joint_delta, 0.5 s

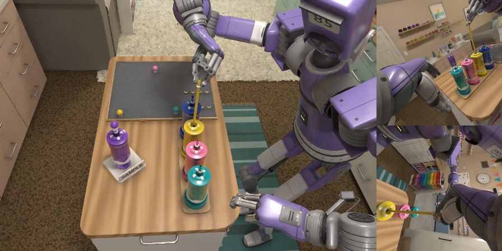R joints 104 39 -44 106 121 -75 -81, 432 -11 347, 44 58 -68, -74 67 9, 0, tips 15 36 124, 16 55 126, 6 44 68, -10 39 60. L joints 85 113 -62 124 143 -37 -39, 381 321 224, 21 -36 -91, -80 47 -37, 85, tips 15 4 124, 24 -97 125, 7 -97 125, -10 -40 66. Torso joints 453. Base. Camera 622 542 849, -18 -62 -76, -97 23 5

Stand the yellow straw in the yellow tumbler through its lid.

R481507500513493507492500t501504499i501496499m500500501r500500500 Lt500500500i500500500m500500500r500500500 B500500500
